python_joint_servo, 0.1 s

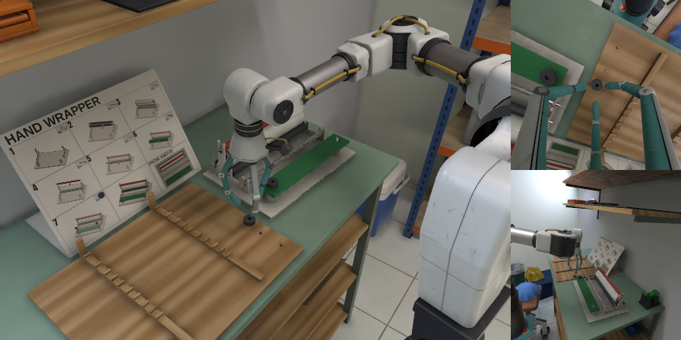R joints 86 28 -96 115 83 -85 -4, 493 -9 912, -1 0 -100, -2 100 0, 41, tips 0 -27 199, 24 13 199, -23 14 200. Torso joints 389. Base. Camera -79 510 1616, 57 -54 -62, -68 -73 1
arm.servo_j([1.502, 0.491, -1.672, 2.010, 1.441, -1.481, -0.064])
arm.gripper.move(0.041)
arm.move_thumb(0.000, -0.027, 0.199)
arm.move_index(0.024, 0.013, 0.199)
arm.move_middle(-0.023, 0.014, 0.200)
torso.move(0.389)
base.move(0.000, 0.000, 0.000)

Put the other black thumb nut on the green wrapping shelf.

arm.servo_j([1.496, 0.491, -1.676, 2.012, 1.433, -1.475, -0.062])
arm.move_thumb(0.000, -0.026, 0.199)
